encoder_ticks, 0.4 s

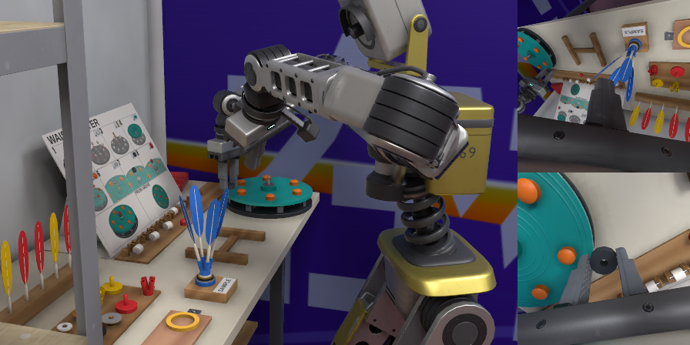R joints 64 95 -76 114 -93 78 -118, 317 -446 84, -1 1 -100, 68 73 0, 30. L joints 128 63 -105 133 -54 59 -164, 310 99 291, 6 -57 -82, 77 55 -33, 0. Torso joints 395. Base. Camera 416 1164 582, -10 -95 -28, -99 11 1
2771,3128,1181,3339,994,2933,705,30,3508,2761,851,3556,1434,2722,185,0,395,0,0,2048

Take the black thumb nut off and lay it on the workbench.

2722,3006,1159,3263,929,2875,766,0,3508,2761,851,3556,1435,2722,184,0,395,0,0,2048
